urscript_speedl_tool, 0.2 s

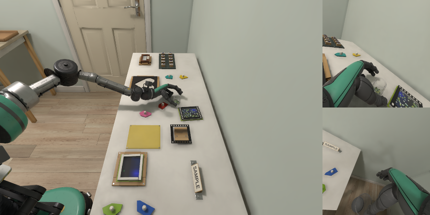R -160 366 8, 0 100 -1, 95 0 -30, 96, tips 15 -12 123, 21 106 124, 4 106 125, -13 107 122, -28 104 102. L 94 580 708, 86 45 -25, -37 21 -91, 69, tips 15 2 125, 24 -82 126, 6 -82 126, -10 -40 66, -22 -40 58. Base. Camera 1410, 1 68 73, 100 -1 0

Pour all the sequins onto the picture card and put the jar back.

speedl(in_tool([0.000, 0.000, 0.000, 0.00, 0.00, 0.00]), a=5) # right
rq_move(0) # right
set_thumb([0.000, 0.000, 0.000]) # right
set_index([0.000, 0.000, 0.000]) # right
set_middle([0.000, 0.000, 0.000]) # right
set_ring([0.000, 0.000, 0.000]) # right
set_little([0.000, 0.000, 0.000]) # right
speedl(in_tool([0.001, 0.002, -0.002, 0.00, 0.00, 0.00]), a=5) # left
rq_move(89) # left
set_thumb([0.000, -0.030, 0.000]) # left
set_index([0.000, 0.000, 0.000]) # left
set_middle([0.000, 0.000, 0.000]) # left
set_ring([0.000, 0.000, 0.000]) # left
set_little([-0.001, 0.005, 0.008]) # left
set_base([0.000, 0.000, 0.00])
